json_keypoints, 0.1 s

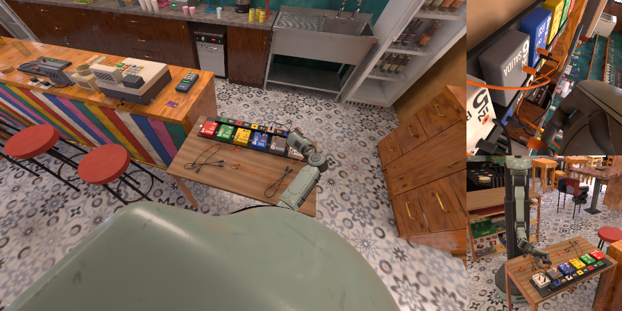R 776 101 138, 94 8 -35, -9 100 -3, 0, tips 22 43 128, 25 67 131, 8 54 76, -14 52 67. Base. Head 38 57. Camera 86 43 817, 44 34 -84, 61 -79 0
{"arm": {"points": [663.8, 91.4, 179.2, 776.9, 90.6, 138.0, 775.1, 110.5, 137.4], "thumb": [22.1, 42.5, 128.3], "index": [24.5, 67.2, 130.9], "middle": [8.4, 53.9, 76.0], "ring": [-14.2, 52.1, 67.0]}, "base": [0.0, 0.0, 0.000], "head": [0.655, 0.988]}

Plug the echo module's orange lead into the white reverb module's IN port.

{"arm": {"points": [664.8, 82.6, 173.6, 778.1, 82.8, 132.7, 776.3, 102.7, 132.7], "thumb": [23.2, 49.4, 125.2], "index": [25.8, 60.2, 126.8], "middle": [8.4, 53.9, 75.9], "ring": [-14.3, 52.1, 66.9]}, "head": [0.653, 0.988]}
